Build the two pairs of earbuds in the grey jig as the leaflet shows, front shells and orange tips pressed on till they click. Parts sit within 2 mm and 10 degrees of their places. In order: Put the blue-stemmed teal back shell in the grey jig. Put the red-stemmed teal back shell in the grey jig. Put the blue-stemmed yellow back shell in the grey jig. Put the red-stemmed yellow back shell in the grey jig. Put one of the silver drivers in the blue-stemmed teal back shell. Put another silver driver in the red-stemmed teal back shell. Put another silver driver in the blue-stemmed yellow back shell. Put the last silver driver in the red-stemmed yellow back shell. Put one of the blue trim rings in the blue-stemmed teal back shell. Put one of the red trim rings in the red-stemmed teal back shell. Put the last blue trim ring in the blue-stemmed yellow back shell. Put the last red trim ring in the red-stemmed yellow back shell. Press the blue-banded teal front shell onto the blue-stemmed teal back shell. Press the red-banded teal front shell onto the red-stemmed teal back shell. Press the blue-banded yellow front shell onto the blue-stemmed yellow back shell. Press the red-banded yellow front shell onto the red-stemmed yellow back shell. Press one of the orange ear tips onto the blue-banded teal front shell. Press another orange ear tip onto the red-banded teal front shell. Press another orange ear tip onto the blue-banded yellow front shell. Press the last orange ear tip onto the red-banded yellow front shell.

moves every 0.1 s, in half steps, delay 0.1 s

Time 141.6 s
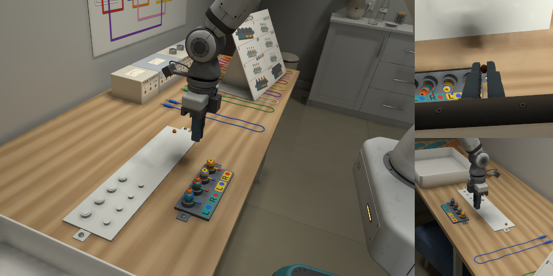C531 R505599406500600501536499593008e558467391

R525502411
R519506428
R510510453
R506510477
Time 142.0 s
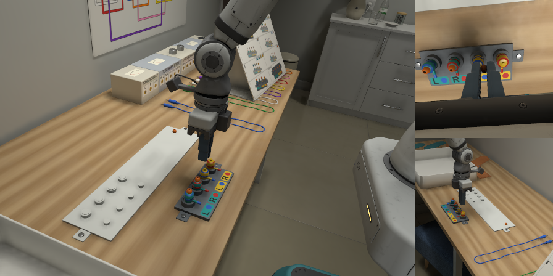C531 R509600389501600501536499593008e559464381

R503506490
hold
hold
hold
R502510501
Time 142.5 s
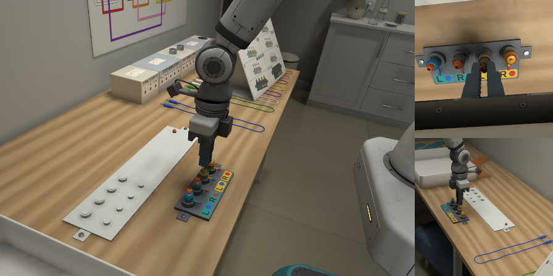C531 R510601387501600501536499593008e559464379

R504518501
R502518501
R500514500
R500510500
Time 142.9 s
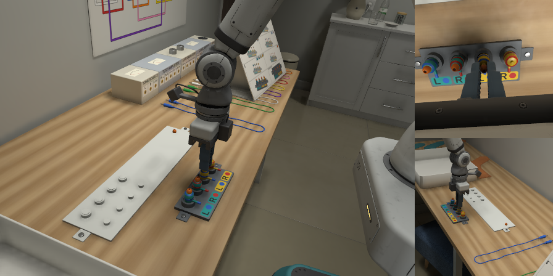C531 R510604387501600500536499593009e557465380

R500510500
R500508500
R500508500500500500505
hold
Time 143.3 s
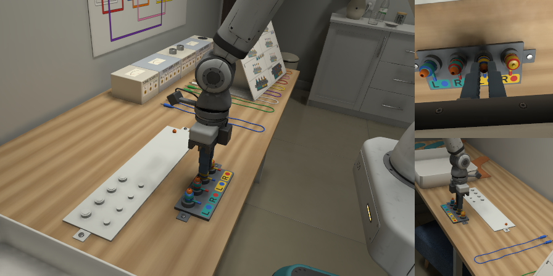C531 R510606387501600500536499593010e555467380

hold
hold
hold
hold
R501500498
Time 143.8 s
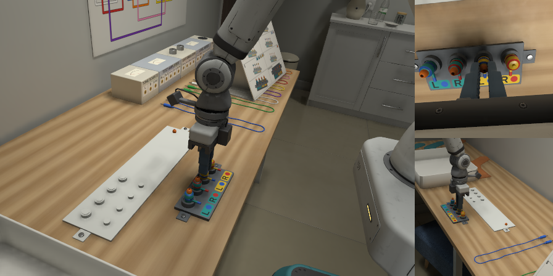C531 R510606387500600500536499593010e555467380

R501496498
R502496501
hold
R500498500
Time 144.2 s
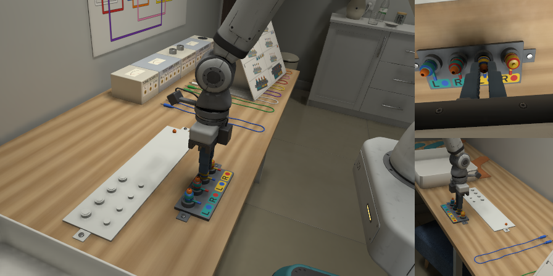C531 R510606387501600500536499593010e556466380

hold
hold
R500502500
R499502502500498500500
R499502502
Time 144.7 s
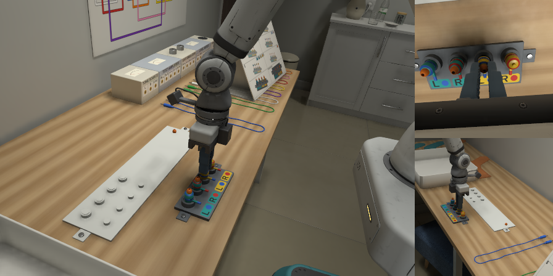C531 R510606387501600500536499593010e556466380

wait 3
R500500500500500500510
R500500500500500500509
hold
hold
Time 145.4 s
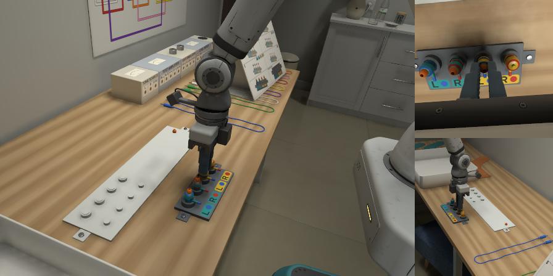C531 R510606387501600500535499594014e555467380

hold
hold
R499490502
R499476504
R490470524
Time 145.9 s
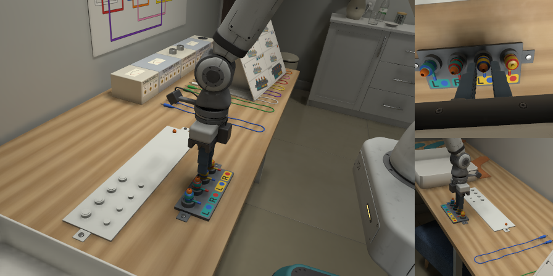C531 R510604387501600500535499594019e557465380

R475476557
R463488586
R458498599
R455500602
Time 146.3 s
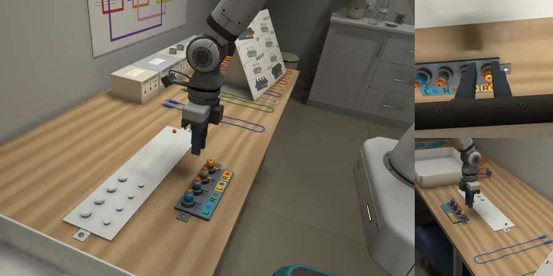C531 R504601401501600500535500594019e557466385

R455500602500502500500
R455500602
R457500600
R458506597501500502500
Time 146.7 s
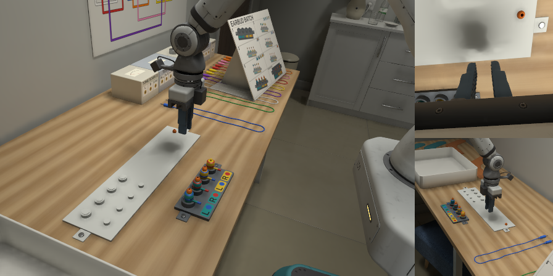C531 R495601423501600500536500593019e553473397

R463520587
R473532565502502501500
R485534533
R493526511
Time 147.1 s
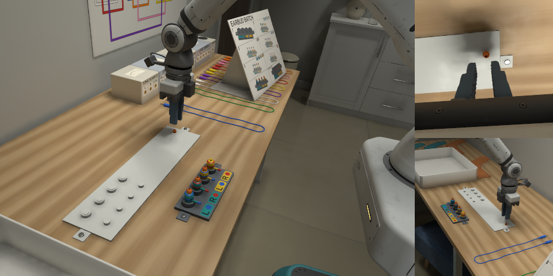C531 R488606439501600500537500593019e548484408

hold
hold
hold
R500510500
R502520501
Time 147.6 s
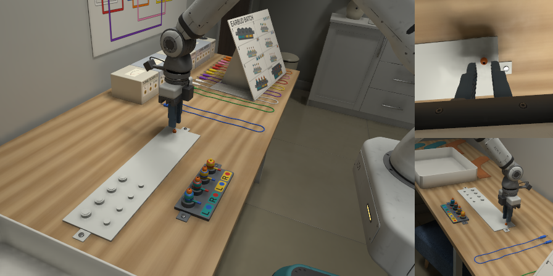C531 R488608440500600500537499593019e547486408

R502526501
R500524500
R500516500
R500510500
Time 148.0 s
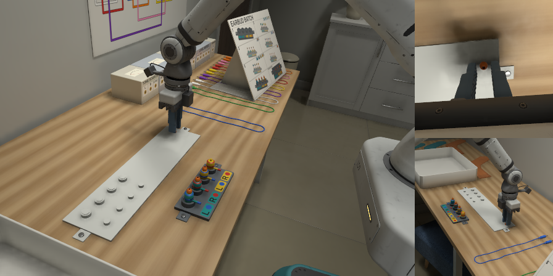C531 R488613440500600500537499593019e546488409

R500504500
hold
hold
hold
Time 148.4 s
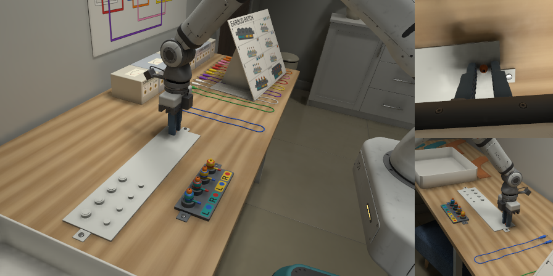C531 R488614440500600500537499593019e545489410

R500498500500500500489
hold
R500500500
hold
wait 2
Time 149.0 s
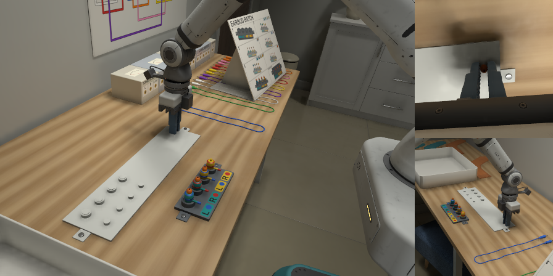C531 R488614440500600500537499593009e545489410

R500492500500500500497
R502478499
R507458489
R517440473
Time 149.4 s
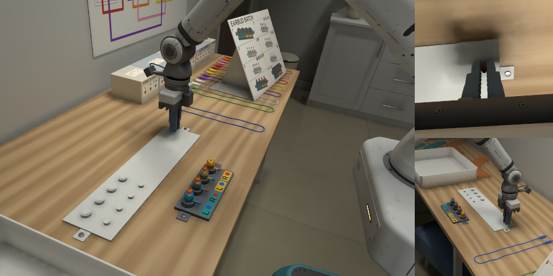C531 R488611439500600500537499593007e546488409

R529440452
R543454431
R550474418
R554486413
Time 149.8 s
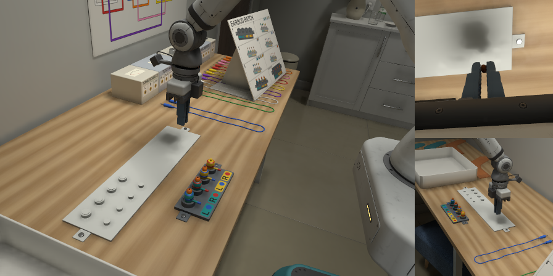C531 R496600425500600501536499593007e554473399

R556496411
R556498411
R553500417
R549502422
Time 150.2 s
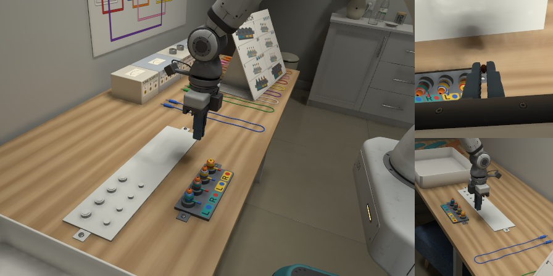C531 R506599408500600501536499593007e558467392

R539506438
R525510459
R512510478
hold
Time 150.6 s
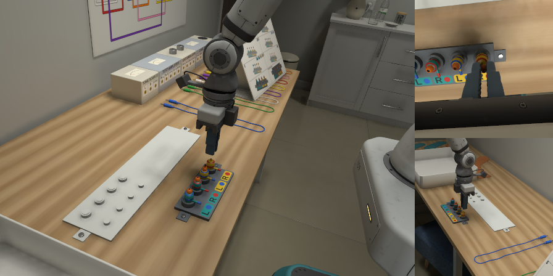C531 R514601397500600501536499593007e561463385

hold
hold
R500510500
R501520498498498499500
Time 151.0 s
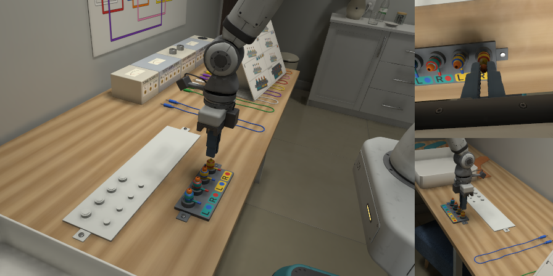C531 R514602396500600500536499593009e560464385

R501518498498498499506
R501512498500500500500
R501510498
R500510500
